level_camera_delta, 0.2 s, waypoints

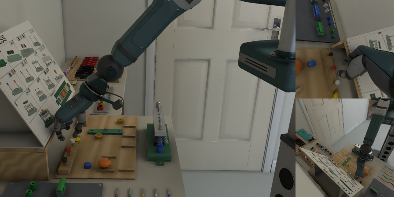R -218 474 880, -16 95 26, -85 0 -53, 12, tips 15 28 124, 15 66 125, 6 44 74. Base. Camera 558, 1 37 93, 100 -3 0

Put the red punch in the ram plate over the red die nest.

R498513499500500501501t500500500i500501500m500500500 B500500500
